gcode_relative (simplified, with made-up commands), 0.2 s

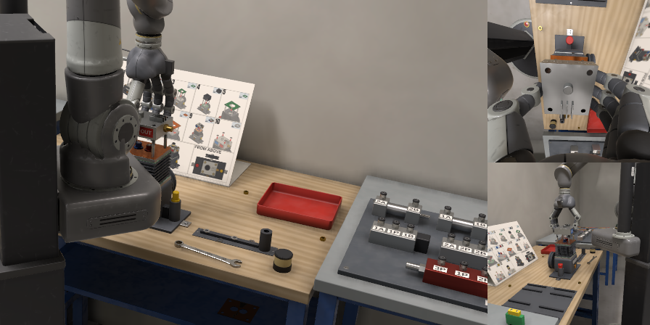R 256 265 1036, 0 0 -100, 75 66 0, 84, tips 0 -56 176, 30 51 178, 0 51 178, -30 51 178. Base. Camera -321 -1184 1596, 47 79 -39, 88 -48 9

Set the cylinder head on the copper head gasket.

G91 G1 X0.5 Y0.2 Z-5.6 A0.0 B0.0 C0.0 S68.7
